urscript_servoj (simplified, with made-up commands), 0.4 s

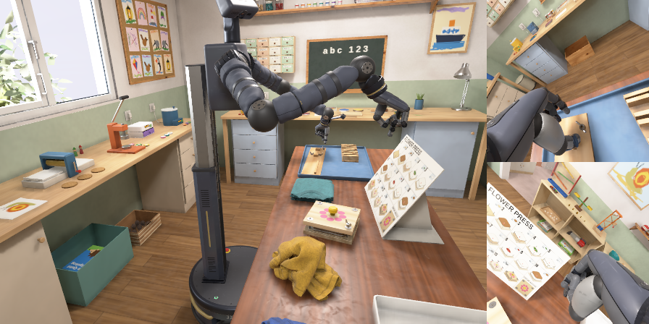R joints 37 59 -17 94 57 -78 12, 577 -444 375, 0 -1 -100, 100 0 0, 0, tips 21 44 80, 17 48 125, 6 43 74, -10 40 66, -22 39 60. L joints 53 43 -82 47 43 -72 117, 546 538 72, 0 0 -100, 10 -100 0, 26, tips 15 -19 125, 15 -75 125, 6 -44 75, -10 -40 66, -21 -39 60. Torso joints 874. Base. Camera 213 -1397 629, -10 94 -34, 100 8 -5
right: servoj([0.6458, 1.0343, -0.2916, 1.6422, 0.9960, -1.3605, 0.2113])
right: rq_move(255)
right: set_thumb([0.021, 0.044, 0.080])
right: set_index([0.017, 0.048, 0.125])
right: set_middle([0.006, 0.043, 0.074])
right: set_ring([-0.010, 0.040, 0.066])
right: set_little([-0.022, 0.039, 0.060])
left: servoj([0.9309, 0.7504, -1.4303, 0.8289, 0.7518, -1.2520, 2.0423])
left: rq_move(187)
left: set_thumb([0.015, -0.019, 0.125])
left: set_index([0.015, -0.075, 0.125])
left: set_middle([0.006, -0.044, 0.075])
left: set_ring([-0.010, -0.040, 0.066])
left: set_little([-0.021, -0.039, 0.060])
set_torso([0.874])
set_base([0.000, 0.000, 0.0000])

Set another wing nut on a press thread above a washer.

right: servoj([0.6449, 1.0349, -0.2910, 1.6431, 0.9967, -1.3604, 0.2117])
right: set_middle([0.006, 0.044, 0.074])
right: set_ring([-0.010, 0.040, 0.067])
left: servoj([0.9482, 0.5789, -1.3722, 0.5044, 0.8033, -1.3081, 2.0928])
left: set_ring([-0.010, -0.040, 0.067])
set_base([0.000, 0.000, 0.0003])
